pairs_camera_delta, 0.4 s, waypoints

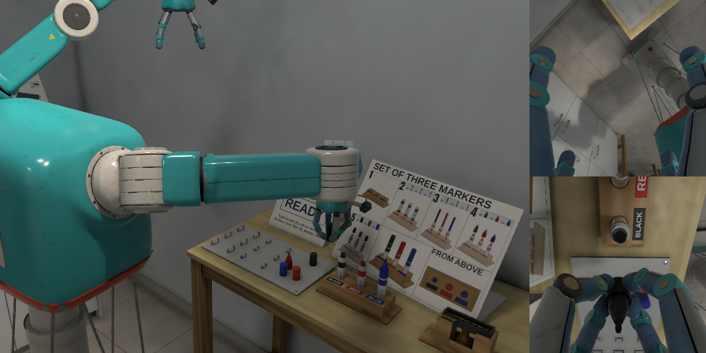R 165 147 1243, -3 93 38, -99 1 -10, 14, tips 0 -14 123, 15 0 122, 0 14 123, -13 0 122. L -217 -344 1267, -3 92 38, 83 23 -51, 126, tips 0 73 123, 73 0 123, 0 -73 123, -73 0 123. Base. Camera 751, 3 -92 -38

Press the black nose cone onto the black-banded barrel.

R: position x=+29 y=+15 z=-24 rotation rx=+0.0 ry=+0.9 rz=+0.4 grip=-14 thumb thumb_x=+0 thumb_y=+19 thumb_z=-12 index index_x=-25 index_y=+0 index_z=-16 middle middle_x=+0 middle_y=-27 middle_z=-18 ring ring_x=+25 ring_y=+0 ring_z=-17 | L: position x=+0 y=+0 z=+0 rotation rx=+0.0 ry=+0.0 rz=+0.0 | base forward=+0 left=+0 turn_left=+0.0
